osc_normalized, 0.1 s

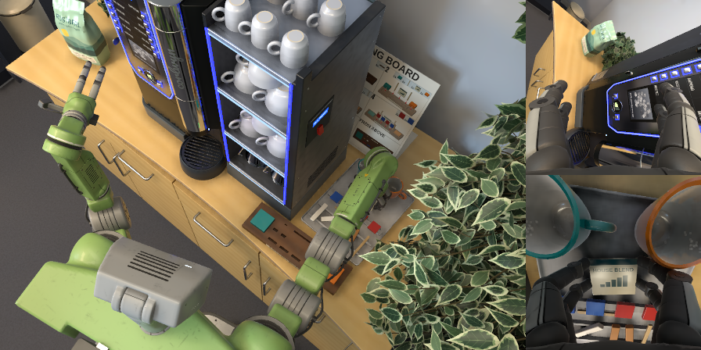R 719 -244 20, 6 -1 -100, -10 -99 0, 64, tips 18 -40 146, 18 40 146, -18 40 146, -18 -40 146. L 443 524 440, 74 50 -44, 60 -20 78, 126, tips 18 74 147, 18 -74 147, -18 -74 147, -18 74 147. Base. Camera -19 -275 1493, 39 23 -89, 47 -88 -2

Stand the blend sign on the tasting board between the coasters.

[-0.013, 0.007, 0.038, -0.004, -0.024, 0.000, 0.23, 0.000, -0.015, 0.006, 0.000, 0.022, 0.009, 0.000, 0.022, 0.009, 0.000, -0.021, 0.012, 0.000, 0.000, 0.000, 0.000, 0.000, 0.000, -1.00, 0.000, 0.000, 0.000, 0.000, 0.000, 0.000, 0.000, 0.000, 0.000, 0.000, 0.000, 0.000, 0.000, 0.000, 0.000]
